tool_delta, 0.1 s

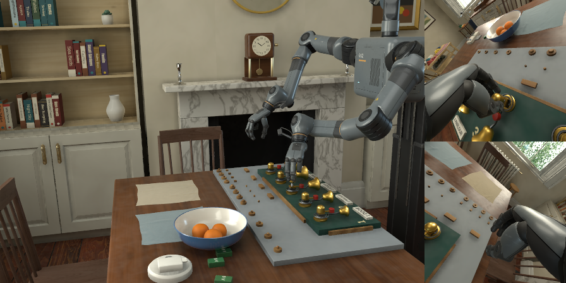R 204 472 1978, 1 100 0, -98 1 -20, 31, tips 17 23 123, 26 71 125, 6 71 124, -13 40 67. L 298 548 1594, 0 100 1, 36 -1 93, 18, tips 17 -29 123, 25 -62 124, 6 -64 125, -14 -42 56. Base. Camera 654, -1 24 97, 100 3 0

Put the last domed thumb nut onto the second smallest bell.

R500500500500500500499t500500500i500500500r500500500 L501498504500500500485t502480494i499509497m500510496r500500500 B500500500
